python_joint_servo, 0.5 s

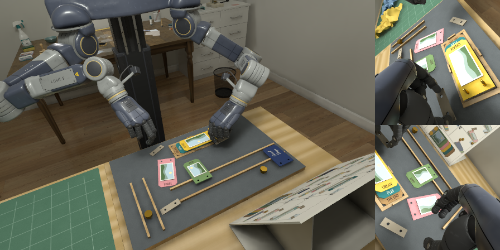R joints 57 75 -88 128 53 -74 47, 405 -117 123, 0 1 -100, 91 42 0, 41, tips 15 19 124, 23 75 125, 6 75 125, -10 40 66, -22 39 60. L joints 47 60 -74 88 87 -79 -51, 476 127 64, 0 0 -100, -11 99 0, 27, tips 15 -15 124, 15 -70 125, 6 -44 63, -10 -41 57, -22 -42 51. Torso joints 530. Base. Camera 955 -198 571, -73 31 -61, 44 90 -6
right.servo_j([0.989, 1.305, -1.539, 2.230, 0.920, -1.292, 0.814])
right.gripper.move(0.041)
right.move_thumb(0.015, 0.019, 0.124)
right.move_index(0.023, 0.075, 0.125)
right.move_middle(0.006, 0.075, 0.125)
right.move_ring(-0.010, 0.040, 0.066)
right.move_little(-0.022, 0.039, 0.060)
left.servo_j([0.822, 1.045, -1.285, 1.531, 1.515, -1.384, -0.888])
left.gripper.move(0.027)
left.move_thumb(0.015, -0.015, 0.124)
left.move_index(0.015, -0.070, 0.125)
left.move_middle(0.006, -0.044, 0.063)
left.move_ring(-0.010, -0.041, 0.057)
left.move_little(-0.022, -0.042, 0.051)
torso.move(0.530)
base.move(0.000, 0.000, 0.000)

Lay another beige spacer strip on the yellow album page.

right.servo_j([0.985, 1.304, -1.541, 2.228, 0.916, -1.292, 0.816])
right.move_little(-0.021, 0.039, 0.059)
left.servo_j([0.968, 0.984, -1.360, 1.874, 1.115, -1.273, -0.117])
left.gripper.move(0.012)
left.move_thumb(0.016, -0.027, 0.122)
left.move_index(0.017, -0.057, 0.122)
left.move_middle(0.006, -0.045, 0.063)
left.move_ring(-0.010, -0.042, 0.056)
left.move_little(-0.021, -0.041, 0.052)
